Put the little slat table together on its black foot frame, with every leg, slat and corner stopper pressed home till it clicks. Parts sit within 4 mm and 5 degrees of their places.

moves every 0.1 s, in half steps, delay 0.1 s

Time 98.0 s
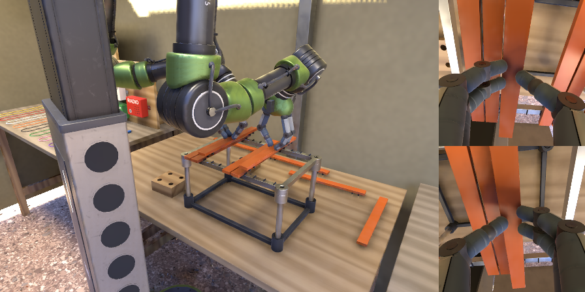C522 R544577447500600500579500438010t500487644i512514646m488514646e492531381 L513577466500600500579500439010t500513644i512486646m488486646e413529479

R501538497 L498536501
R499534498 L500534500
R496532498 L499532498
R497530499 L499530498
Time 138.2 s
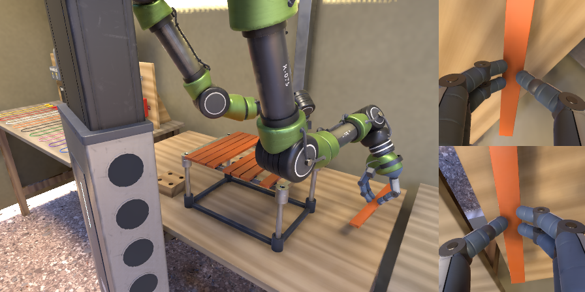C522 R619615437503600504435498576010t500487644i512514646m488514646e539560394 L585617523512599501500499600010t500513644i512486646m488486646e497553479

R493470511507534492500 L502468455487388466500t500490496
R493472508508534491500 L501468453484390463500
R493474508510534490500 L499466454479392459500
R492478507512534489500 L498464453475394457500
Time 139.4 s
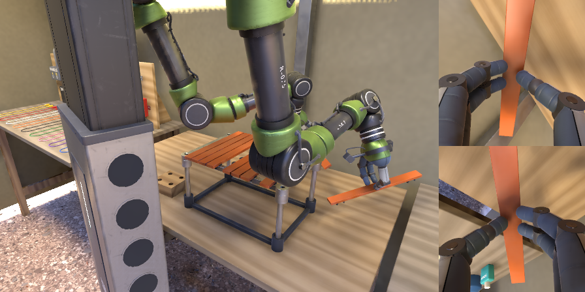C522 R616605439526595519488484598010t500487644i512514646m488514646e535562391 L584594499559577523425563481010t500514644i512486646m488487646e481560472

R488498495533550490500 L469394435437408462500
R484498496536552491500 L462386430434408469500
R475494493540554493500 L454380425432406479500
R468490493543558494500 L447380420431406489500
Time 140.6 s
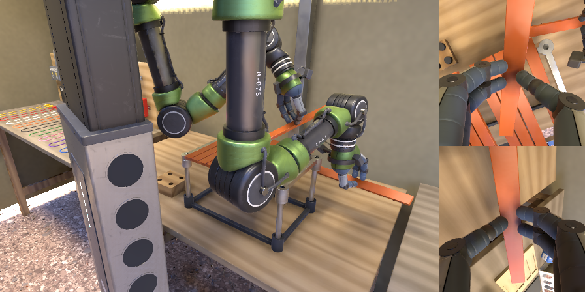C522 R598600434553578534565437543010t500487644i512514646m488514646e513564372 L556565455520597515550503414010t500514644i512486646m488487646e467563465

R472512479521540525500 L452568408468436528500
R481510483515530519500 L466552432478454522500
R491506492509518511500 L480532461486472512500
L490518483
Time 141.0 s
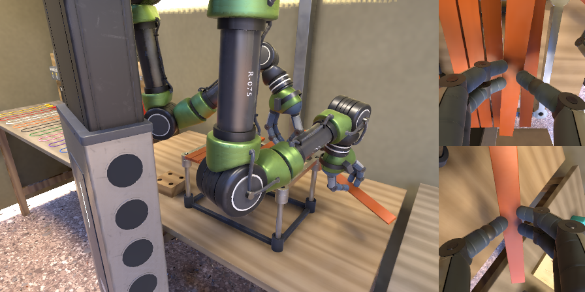C522 R594601430551580532579442519010t500487644i512514646m488514646e509564371 L548575440502600502576500435010t500514644i512486646m488487646e460564465

R498504501 L495508496
hold
hold
hold
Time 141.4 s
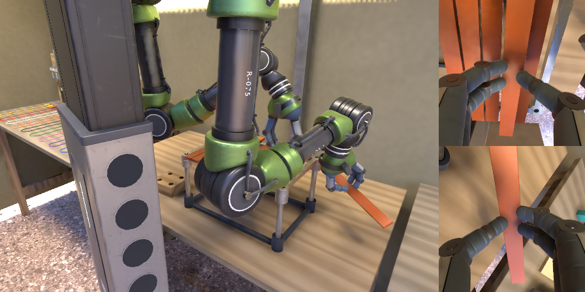C522 R593602430550580532580443517010t500487644i512514646m488514646e509564370 L547576439501600500579499438010t500514644i512486646m488487646e459564465

hold
hold
hold
L500500504
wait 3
L500508504
L498516504501500502500
L498524504
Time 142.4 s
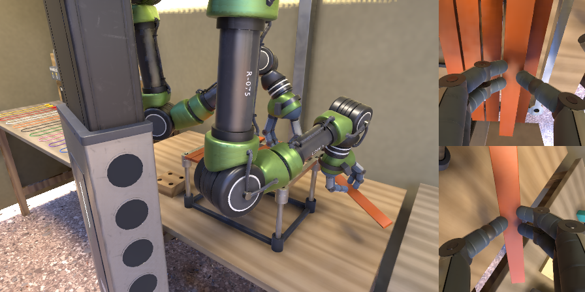C522 R593602430550580532580443517010t500487644i512514646m488514646e509564370 L547577439500600500579500438010t500514644i512486646m488487646e459564465

L498530504
L498532504
L499534503
L499534503
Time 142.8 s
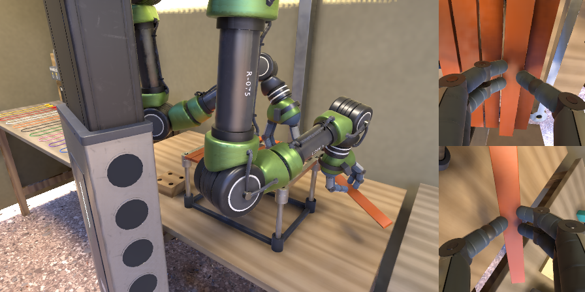C522 R593602430550580532580443517010t500487644i512514646m488514646e509564370 L546581439500600500579500438010t500514644i512486646m488487646e457564465

L499534503
L500530504
L500526504
L500528504498498501500
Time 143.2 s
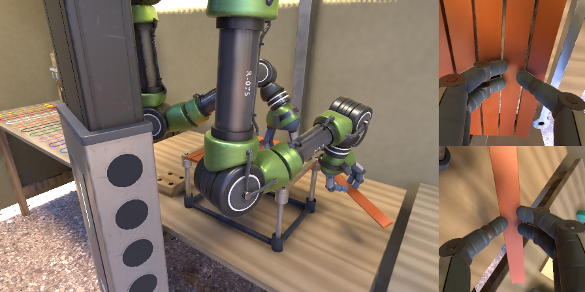C522 R593601430550580532580443517010t500487644i512514646m488514646e509564370 L546584439501600500579500438010t500514644i512486645m488486645e455564465

R502502503 L500528504
hold
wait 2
L499516503t500491496i500507498m500508498
R502498503501502502500 L499506503t500496499i500503500m500503500
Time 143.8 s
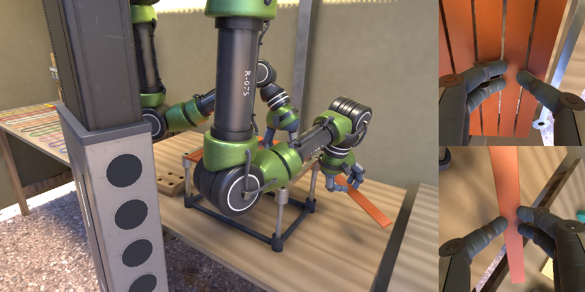C522 R593602430550580532580443517010t500487644i512514646m488514646e509564371 L546584439500600500579499439010t500514644i512486645m488486645e455564465

R498484508508514507500 L499498503t500502501i500498501m500498501
R493464516519532512500 L499488503t500505502i500496502m500497502
R484436525531552522500 L498474508500500500500m500496502
R477412532539568528500 L494460517t500505502
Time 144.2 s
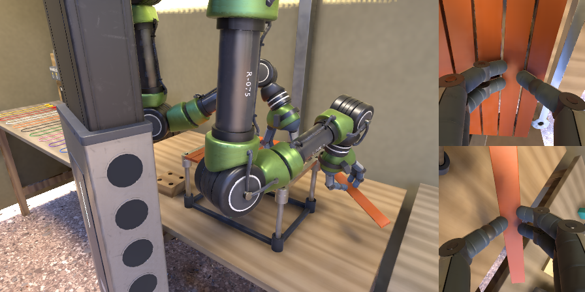C522 R593598431550581531584445506010t500487644i512514646m488514646e509564371 L547583439499600500579500439014t500516645i512484646m488485646e456564465

R469390539542576536500 L481458555500498500500t500502501
R464378542539578540500 L467462595
R458376543533574541500 L453470635500496500500
R450382542525566539500 L445476661500494500500t500499500
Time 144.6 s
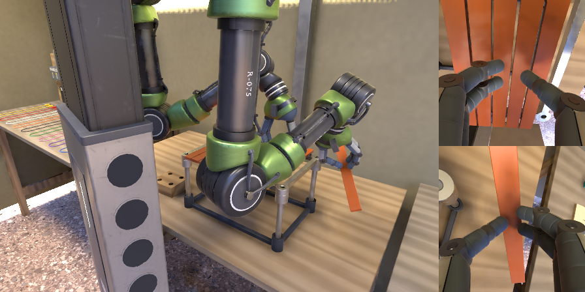C522 R588581436548583529585465461010t500487644i512514646m488514646e512564372 L543577447500600500580500439019t500519646i512483647m488482647e454564466

R441398541516556537500 L440484673501494502500
R432418542510546533500 L439490678501494502500
R418446545504536535500 L437498679502494503500
R405470548498528536500 L438506681502494503500
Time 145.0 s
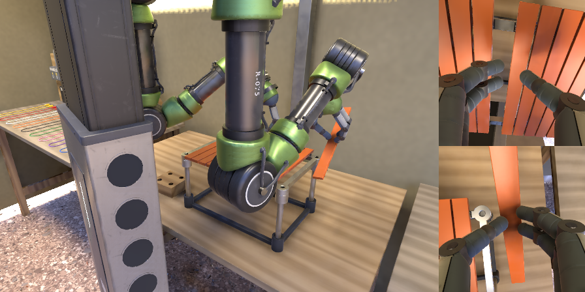C522 R579565442539589523574485434010t500487644i512514646m488514646e517564375 L534574473500600499581500442019t500518646i512483647m488482647e450564465

R389494548491518537500 L438520681502492503500
R377508547486510536500 L441540679502492503500
R368520544482502533500 L448574666501490502500
R363526542479496533500 L457610647501490502500
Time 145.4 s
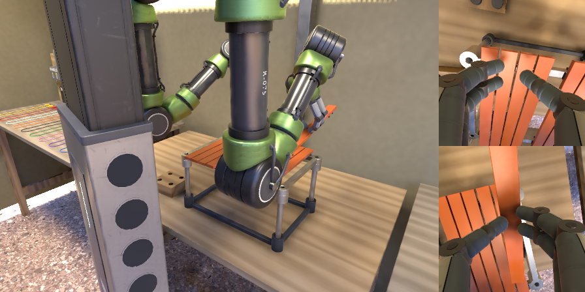C522 R561564449524596516568495427010t500487644i512514646m488514646e519564377 L525577501499600499584500445018t500518646i512483647m488482647e453564466

R364534537480490530500 L469642622503490501500
R368538532481484527500 L477660601503490501500
R379548526482482522500 L484666581502490499500
R390552522485480518500 L488660567502490499500
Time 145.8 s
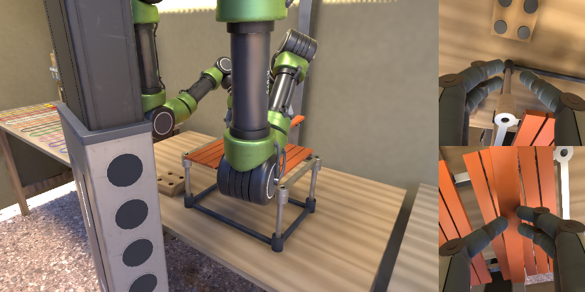C522 R540568454509599506572498431010t500487644i512514646m488514646e519564378 L520597519499600499587500450018t500518646i512483647m488482647e453564466

R413550518488484516500 L490636552
R436540514493488511500 L494606538
R461526509495492507500 L497566523
L500536512502498499500
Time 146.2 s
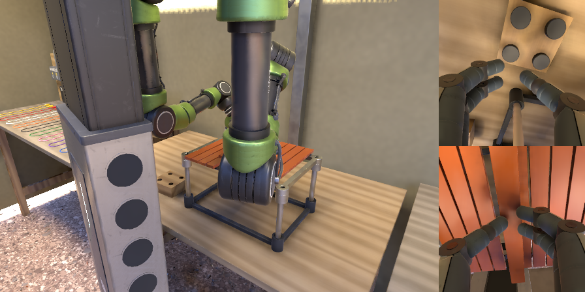C522 R526575457501600500578500437010t500487644i512514646m488514646e518564376 L519617527499600499588500453018t500518646i512483647m488482647e454564467

R493508504
hold
hold
hold
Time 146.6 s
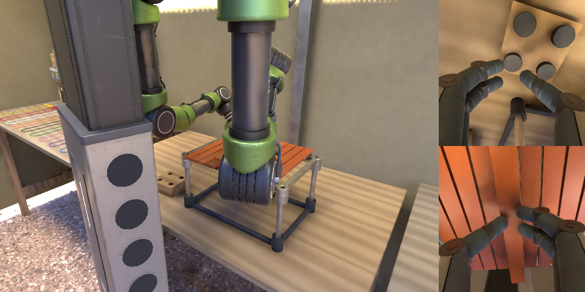C522 R524576457500600500579500439010t500487644i512514646m488514646e518564376 L519620528500600500589500454018t500518646i512483647m488482647e454564467

R501518502 L499508503
R499532503 L499512503
R499542503 L499516503
R499540503 L501516502
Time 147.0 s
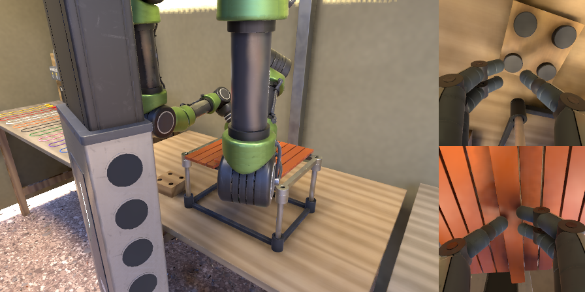C522 R524579457500600500579500439010t500487644i512514646m488514646e518564375 L518621528500600500589500454018t500518646i512483647m488482647e454564467

R499536503 L501518502
R501534502 L501518502
R501532502 L500518500
R501530502 L500516500
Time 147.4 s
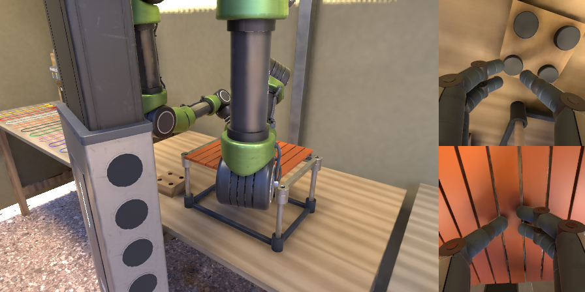C522 R524584457500600500579500439010t500487644i512514645m488514645e517564372 L518623528500600500589500454018t500518646i512483647m488482647e454564467

R501530502 L500518500
L501520502
R499518503 L500524504
R500508500 L500526504
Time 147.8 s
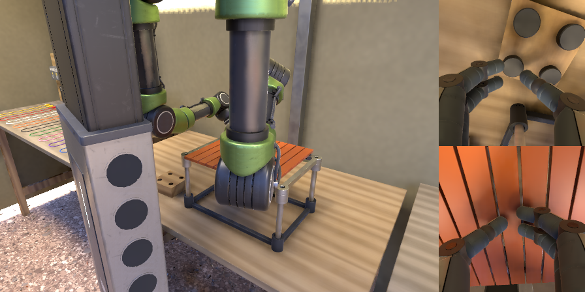C522 R524584457500600501579500438010t500486643i512514645m488514644e517564372 L518626527500600500589500454018t500518646i512483647m488482647e454564467

R500506500 L500526504
L502522503
L502516503
Lt500501500
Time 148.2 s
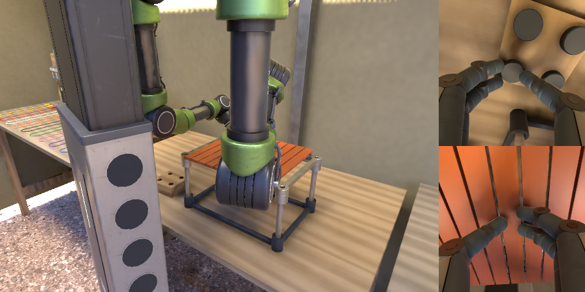C522 R524584457500600500579500438010t500486644i512514645m488514645e517564372 L519628527500600500589500454018t500517645i512483647m488482647e454564467

R499506503
L498512504501500502500
Lt500502501
Li500501500
L499510503t500503501i500500501m500505500
L499506503t500496499i500504499m500505499
L499504503
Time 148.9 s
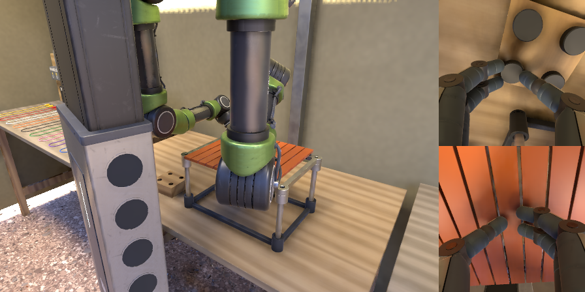C522 R524584457500600500579500438010t500486644i512514645m488514645e517564372 L519628527500600500589500454017t500517645i512483647m488484647e454564467

L499502503t500495499i500505498m500504498
hold
L499502503i500503499
Lt500496499i500503499m500503499
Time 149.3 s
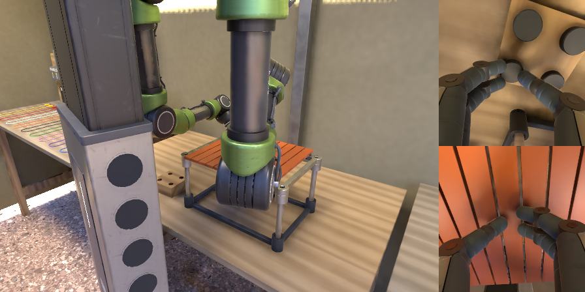C522 R524584457500600500579500438010t500486644i512514645m488514645e517564372 L519628528500600500589500454012t500514644i512485646m488486646e454564467

Li500504499m500504499
Lt500496499
Lt500495498i500505498m500505498
Lt500494498
Lt500493497i500506498m500506498
Lt500492497i500507498
Rm500492498 Lm500507497
Rt500508498i500494499m500495499 L499502503t500491496i500508497m500508497
